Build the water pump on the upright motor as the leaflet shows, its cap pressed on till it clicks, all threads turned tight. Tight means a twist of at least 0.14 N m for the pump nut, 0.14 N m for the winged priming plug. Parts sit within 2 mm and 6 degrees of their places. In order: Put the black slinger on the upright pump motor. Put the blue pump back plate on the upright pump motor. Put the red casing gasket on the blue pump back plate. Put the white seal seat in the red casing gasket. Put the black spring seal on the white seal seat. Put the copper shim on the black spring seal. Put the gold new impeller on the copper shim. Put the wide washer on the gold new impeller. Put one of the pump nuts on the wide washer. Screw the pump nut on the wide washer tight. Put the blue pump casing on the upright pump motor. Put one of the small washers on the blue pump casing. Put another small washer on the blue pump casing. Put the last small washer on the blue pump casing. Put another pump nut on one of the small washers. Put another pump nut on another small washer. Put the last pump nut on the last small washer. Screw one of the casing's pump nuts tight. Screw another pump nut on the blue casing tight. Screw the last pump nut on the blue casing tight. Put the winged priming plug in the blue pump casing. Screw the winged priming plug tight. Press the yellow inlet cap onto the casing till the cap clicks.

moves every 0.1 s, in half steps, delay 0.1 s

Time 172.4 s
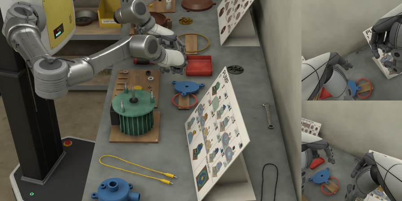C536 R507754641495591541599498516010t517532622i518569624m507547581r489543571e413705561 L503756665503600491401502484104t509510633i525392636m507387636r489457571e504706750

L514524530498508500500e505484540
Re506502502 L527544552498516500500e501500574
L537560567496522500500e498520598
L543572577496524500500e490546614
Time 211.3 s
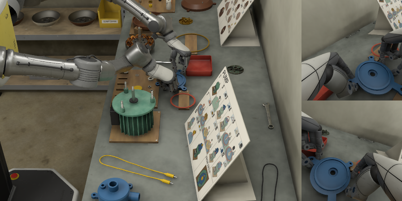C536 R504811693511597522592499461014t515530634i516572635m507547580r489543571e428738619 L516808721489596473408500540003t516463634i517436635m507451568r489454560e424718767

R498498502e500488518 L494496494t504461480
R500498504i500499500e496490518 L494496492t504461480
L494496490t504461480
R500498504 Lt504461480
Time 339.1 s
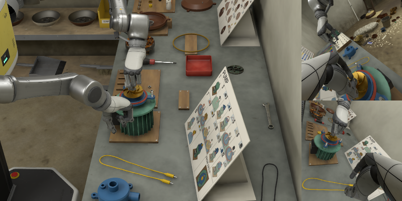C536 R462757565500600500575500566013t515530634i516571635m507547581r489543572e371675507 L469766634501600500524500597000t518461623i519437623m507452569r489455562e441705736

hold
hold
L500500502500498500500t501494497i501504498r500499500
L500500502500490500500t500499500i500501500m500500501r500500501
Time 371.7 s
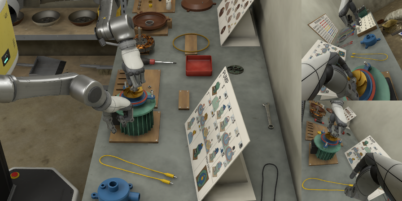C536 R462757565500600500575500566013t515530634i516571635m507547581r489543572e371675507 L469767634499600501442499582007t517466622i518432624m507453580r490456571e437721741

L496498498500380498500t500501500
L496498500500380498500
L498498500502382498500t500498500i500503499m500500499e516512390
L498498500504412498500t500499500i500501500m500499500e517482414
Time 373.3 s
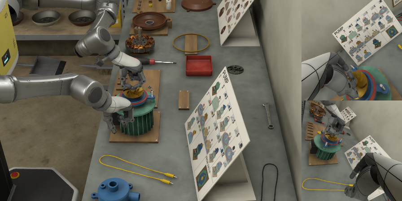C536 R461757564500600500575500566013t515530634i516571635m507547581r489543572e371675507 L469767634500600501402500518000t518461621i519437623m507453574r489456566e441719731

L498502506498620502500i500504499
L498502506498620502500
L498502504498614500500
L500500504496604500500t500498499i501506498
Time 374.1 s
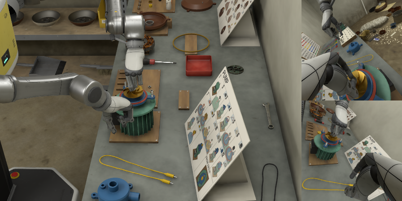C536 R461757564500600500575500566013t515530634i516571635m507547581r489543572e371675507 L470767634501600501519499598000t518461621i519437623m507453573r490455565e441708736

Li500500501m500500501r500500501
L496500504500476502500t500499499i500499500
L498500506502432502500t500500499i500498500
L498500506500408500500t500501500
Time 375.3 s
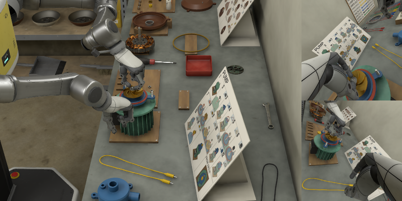C536 R461757564500600500575500566013t515530634i516571635m507547581r489543572e371675507 L469767634499600499404499528005t517464622i518432623m507453577r490456569e439728728

L498498500502418498500i500501500e515484416
L498496502504464498500t500496499i500504498m500500499r500500499
Lt501492498i501508497m500500497r500500497
Lt500501500i500499500m500500501r500500501
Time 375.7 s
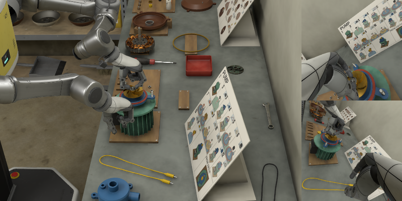C536 R462757564500600500575500566013t515530634i516571635m507547581r489543572e371675507 L469767634500600500402500481003t518463622i519435623m507453579r490456570e441726718

Lt499505501
Lt499507501i499494502e502492498
L498496500i499497501e504484500
L498486502e506472500
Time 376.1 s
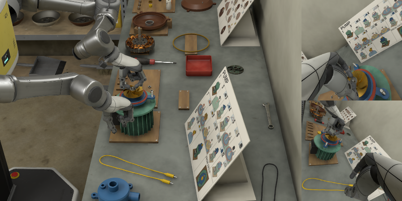C536 R462757564500600500575500566013t515530634i516571635m507547581r489543572e371675507 L469767634500600500402500481008t517466622i518431624m507453580r490456572e442724718

L498476502e506468502
L498470504e506464502
L498470504e506462500
L500478502e504472500
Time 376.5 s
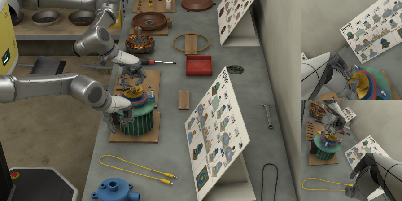C536 R461757564500600500575500566013t515530634i516571635m507547581r489543572e371675507 L469763634500600500402500481009t517468622i518431624m507453580r490456572e443717719

hold
hold
L498498502
hold
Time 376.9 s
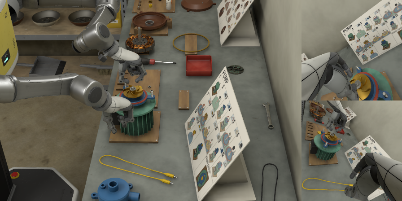C536 R462757564500600500575500566013t515530634i516571635m507547581r489543572e371675507 L469761634500600500402500481009t517468622i518431624m507453580r490456572e443715719

L498494502
L498492502e502484502
L498492502e502482502
Le502486498
hold
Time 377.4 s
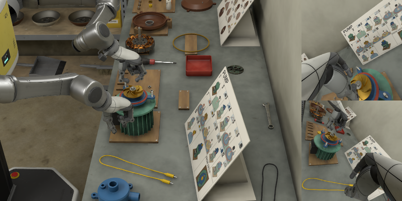C536 R462757564500600500575500566013t515530634i516571635m507547581r489543572e371675507 L469760634500600500402500481009t517468622i518431624m507453580r490456572e443712719

hold
hold
Lt499502502i499497503
Lt497511509i498485510
Lt494527512i497469511
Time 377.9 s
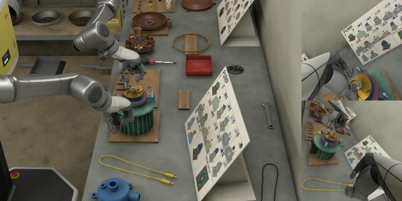C536 R462757564500600500575500566013t515530634i516571635m507547581r489543572e371675507 L469760634500600500402500481012t516469624i517429626m507453580r490456572e443712719

Lt493536508i498467507
Lt495530501i501474500
hold
Lt499507499
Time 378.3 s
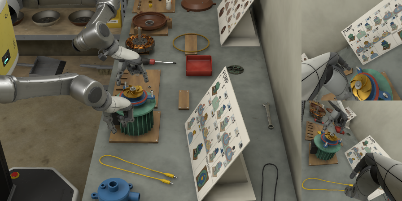C536 R462757564500600500575500566013t515530634i516571635m507547581r489543572e371675507 L469760634500600500402500481067t509506634i516391635m507453580r490456572e443712719

hold
hold
L498500502500498498500t501496501i500499500
L496500502500496498500t501492501i500503500e502486494
L496502502500494500500t502490501i500506500e502480494
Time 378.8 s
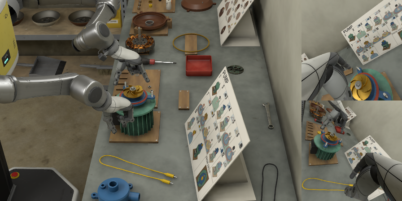C536 R462757564500600500575500566013t515530634i516571635m507547581r489543572e371675507 L469760634501600500402501480070t509508633i516391635m507453580r490456572e444711718

L498502504500492500500t502489500i500509500e502478492
L498502502500492498500t502490500i500509500e502480490
L498502502500492498500t502490500i500510500e502482488
L498502502500492500500t502490500i500511500e502482488
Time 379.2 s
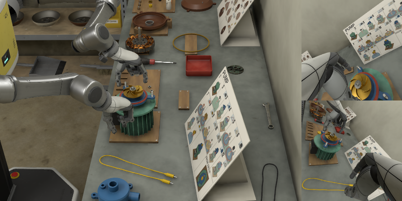C536 R461757564500600500575500566013t515530634i516571635m507547581r489543572e371675507 L469761634501600500403502475050t511494634i517402636m507453580r490456572e444707717

L498504502500492500500t502489500i500511500e500484492
L498502502500492498500t502490500i500511500e500484490
Re506502500 L496502502500492498500t502491500i500511500e500484490
L496502502500492500500t501492500i499511500e500486488
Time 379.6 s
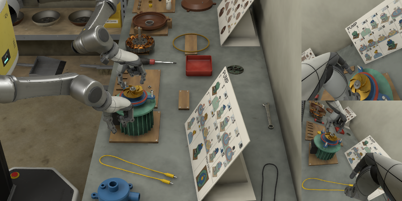C536 R462757564500600500575500566013t515530634i516571635m507547581r489543572e371675507 L469762634502600501405502469031t513482634i517416636m507453580r490456572e444703715

L498502502500492500500t501493500i500511500e502484490
L498500502500492498500t501493500i500511500e500478486
L496504502500492498500t501492500i500506499e500484486
L498502502500492500500t500499500i500505499e500486488
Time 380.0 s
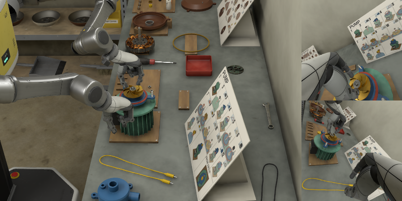C536 R461757564500600500575500566013t515530634i516571635m507547581r489543572e371675507 L469763634503600501407503463013t515472634i516431636m507453580r490456572e444699712

L498502502500492500500t501486496i503516495m500500498r500500498e500486488
L498502502500492500500t500499500i500501500m499500500r499500500e500492488
L498502502500492498500t500498501i499497501e500498488
L498502502500492498500t499502502m500500501r500500501e500496488
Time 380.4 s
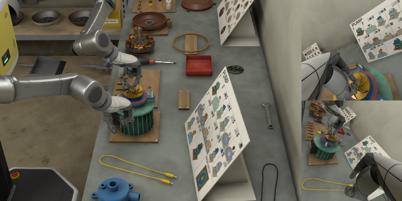C536 R461757564500600500575500566013t515530634i516571635m507547581r489543572e371675507 L469764634503600501410503458006t516467634i517436634m506453580r489456571e444697710

L498502502500494500500t500491498i501509498m500500499r501500499e500492488
L498502502500494500500t500499500i500499500m501500500r501500500e498482484
L496502502500494500500e498482484
L496500502i499494501m500500501
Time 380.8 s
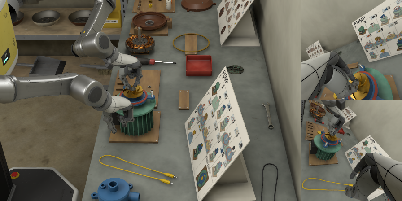C536 R461757564500600500575500566013t515530634i516572635m507547581r489543572e371676507 L469765634503600501411503454002t516463633i517437634m507453580r490456571e444694708

Li499497501
L498500504
Li500500501
Li500501500
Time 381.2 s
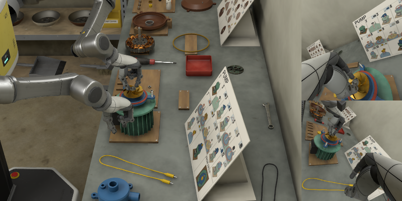C536 R462757564500600500575500566013t515530634i516571635m507547581r489543572e371675507 L469765634503600501412503453007t516466634i517433636m507453581r490456571e444693708

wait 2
Lt501497500i501505500
Lt501495500
L498498500502500498500i501506500
Lt501496500i500501499
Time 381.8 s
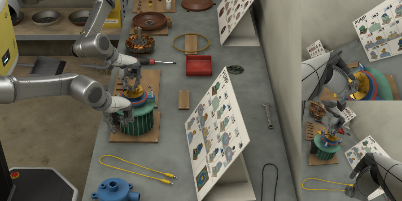C536 R462757564500600500575500566013t515530634i516571635m507547581r489543572e371675507 L469765634503600501412503453002t516463634i517436636m507453581r490456571e444693708

L496500502500500500500t500493498i501509497m500500499
Lt502479492i504524490m500500497r500500497
L498500502t504467484i507537481m500500496
Lt504464481i508539478r500500497
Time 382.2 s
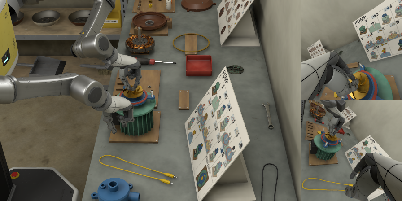C536 R461757564500600500575500566013t515530634i516571635m507547581r489543572e371675507 L469764634504600502412504453000t517458633i518440635m507453578r490456569e444693708

Lt504467483i507535480m500500497r500500497
Lt503472485m500500497r500500497
Lt503471484i506531481m500500497r500500497
L496508502t503471483i507532480m500500497r500500497
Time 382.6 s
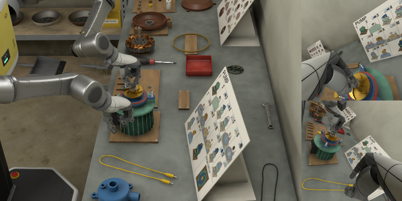C536 R461757564500600500575500566013t515530634i516571635m507547581r489543572e371675507 L469764634504600502412504453000t518454632i518444634m507453575r490456566e444693708

L496512502t503471483m500500497r499499497
L496514502t503471483m500500497r499499497
L496518502500506502500t499502502i500499501m500500507r500500508
L496518502500530502500t501487496i503513495m500500506r500501506
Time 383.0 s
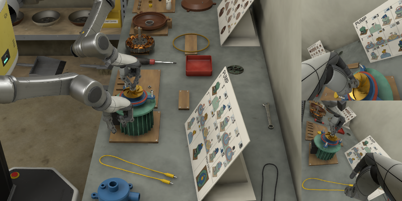C536 R461757564500600500575500566013t515530634i516571635m507547581r489543572e371675507 L469764634504600502411505454000t518454632i518444634m507453573r489456564e444693708

L498518502500556502500t503474488i506526486m500500502r500500502
L498520504500568502500t504468482i506532480m500500497e497500558
L500520502500572502500t504468482r500500497e495498562
L500520504502572502500t504468482m500500497r500499497
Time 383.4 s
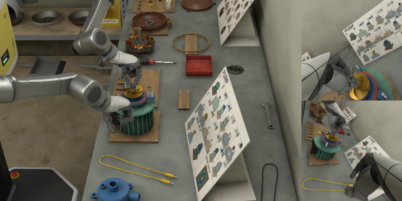C536 R461757565500600500575500566013t515530634i516571635m507547581r489543572e371676507 L469764634505600500400505497000t518454632i518443634m507453575r489456566e443691720

L498520502502574502500t504468482m500500497
L498520502500574502500t504468482m500500497r500499497
L498520502500574502500t504468482m500500497r500499497e489506558
L500520502500572502500t504468482m500500497e489498546
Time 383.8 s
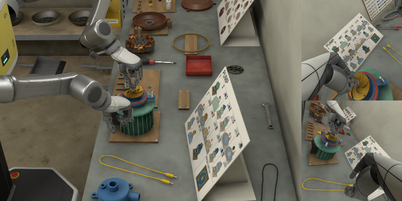C536 R461757565500600500575500566013t515530634i516571635m507547581r489543572e371675507 L469764634504600499409505541000t518454632i518443634m507453572r489455563e441690733

L500520502500572502500t504468482r500499498e489490538
L498520502500574502500t504467482m500499498e490482520
L498522502502574502500t504468482e492462502
L498522502502568502500t504468482e494442476
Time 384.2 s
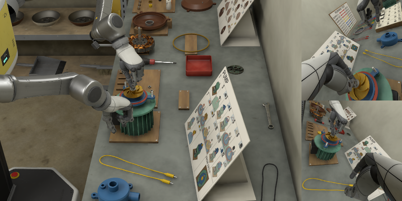C536 R461757565500600500575500566013t515530634i516571635m507547581r489543572e371675507 L469764634503600497442504582000t518454632i518443634m507452569r489454560e438682738

L496522500500562502500t504468482e491414440
L502520500500550500500t504468482e495432434
L502520500502540498500t504468482e506498474
L500520502502534500500t504467482e516554510
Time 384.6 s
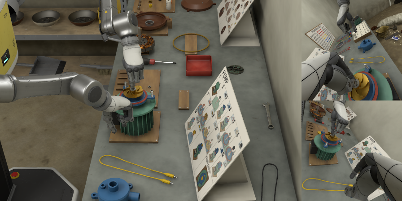C536 R461757565500600500575500566013t515530634i516571635m507547581r489543572e371675507 L469764634501600496479504598000t518454633i518443634m507452568r489454560e436669730

L500520502502532502500t504467482e518578524
L498520500502532502500t504467482e518580516
L498520502500524500500t504467482
Lt504468483m500500499
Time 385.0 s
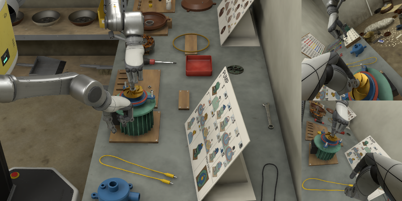C536 R461757565500600500575500566013t515530634i516571635m507547581r489543572e371675507 L470764634501600496501504600000t518454633i518443634m507452568r489454560e439681734

L498514500t502475487i505526485m500500501r500500502
L498508500t500494497i502508496m500500502r500501506
L498504500t498510501i499491500m500503508r500503508
L498504502t498514502i498487502m500501510r500501506
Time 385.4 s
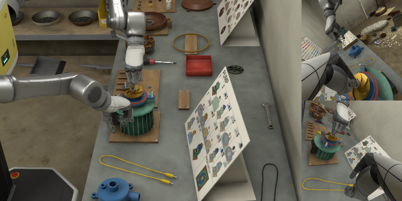C536 R461757564500600500575500566013t515530634i516572635m507547581r489543572e371675507 L470764634501600496503504600000t518455632i519443634m507452570r489455564e439681734

Lt497515502i497485502r500501505
L496500502t498512501i499493501
L496496502500500500500t500503500i500499500m500500502
Lt500499500i500501500r500500501
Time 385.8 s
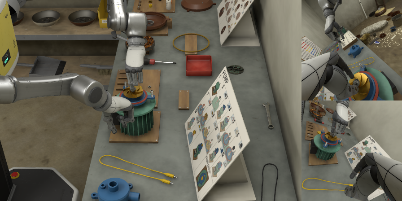C536 R462757564500600500575500566013t515530634i516571635m507547581r489543572e371675507 L470764633500600497504503600014t515471634i517430635m507453579r489456571e439681734

Lt501497500
L498500502500488500500i500501500
L498500502500474500500t501491498i501509498m500500499r500500499
L498498502500466498500t500498500i500502500m499500500r500501500e487428468
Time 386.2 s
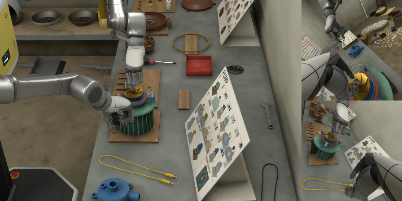C536 R462757564500600500575500566013t515530634i516572635m507547581r489543572e371675507 L470764634500600497498503600010t515468634i517431635m507453580r489456571e438677733

L496498504500464498500t500495499i500505499e488438470
L492500502500464500500t499504501i499497501r500500501e496492502
L490502502498462502500t500502501e509556536
L496502504498460500500t500502501e513586550
